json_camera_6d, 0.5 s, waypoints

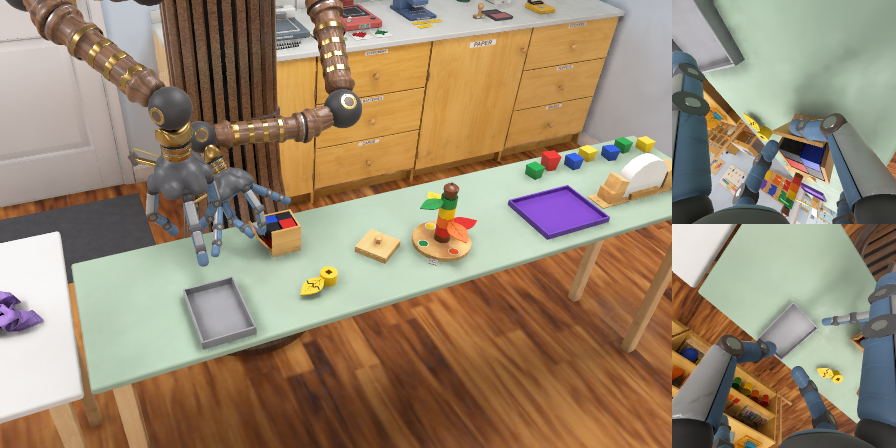R -325 4 1310, -4 79 61, 91 -22 35, 38, tips 0 -29 178, 143 0 160, 0 29 179, -146 0 158. L -216 17 1605, 48 86 18, -65 22 73, 28, tips 0 24 178, 140 0 163, 0 -24 179, -146 0 157. Base. Camera 1080, 4 -79 -61
{"right": {"position": [-0.325, 0.004, 1.310], "rotation": [-0.411, -0.571, 0.711, 0.911, -0.222, 0.348], "gripper": 0.038, "thumb": [0.000, -0.029, 0.178], "index": [0.143, 0.000, 0.160], "middle": [0.000, 0.029, 0.179], "ring": [-0.146, 0.000, 0.158]}, "left": {"position": [-0.216, 0.017, 1.605], "rotation": [-0.584, 0.469, -0.663, -0.651, 0.217, 0.727], "gripper": 0.028, "thumb": [0.000, 0.024, 0.178], "index": [0.140, 0.000, 0.163], "middle": [0.000, -0.024, 0.179], "ring": [-0.146, 0.000, 0.157]}, "base": [0.000, 0.000, 0.000]}

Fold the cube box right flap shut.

{"right": {"position": [-0.325, 0.004, 1.310], "rotation": [-0.411, -0.571, 0.711, 0.911, -0.222, 0.348], "gripper": 0.038, "thumb": [0.000, -0.029, 0.178], "index": [0.147, 0.000, 0.156], "middle": [0.000, 0.029, 0.179], "ring": [-0.146, 0.000, 0.158]}, "left": {"position": [-0.184, 0.004, 1.613], "rotation": [-0.581, 0.473, -0.662, -0.650, 0.219, 0.727], "gripper": 0.028, "thumb": [0.000, 0.024, 0.178], "index": [0.146, 0.000, 0.157], "middle": [0.000, -0.024, 0.179], "ring": [-0.146, 0.000, 0.157]}, "base": [0.000, 0.000, 0.000]}
